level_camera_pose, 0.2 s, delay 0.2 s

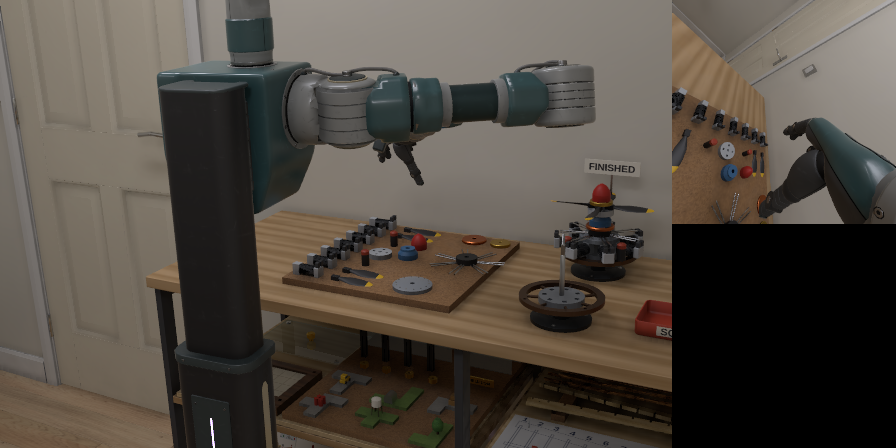R 118 440 1760, 18 88 44, -55 -28 78, 96, tips 15 -12 123, 23 106 124, 6 106 125, -10 40 66, -22 39 60. Base. Camera 695, -1 30 95, 100 5 0
R529610690518588544445472578096t500500500i500500500m500500500r500500500l500500500 B500500500

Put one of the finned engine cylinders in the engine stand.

R530627671503600505478495597096l500501501
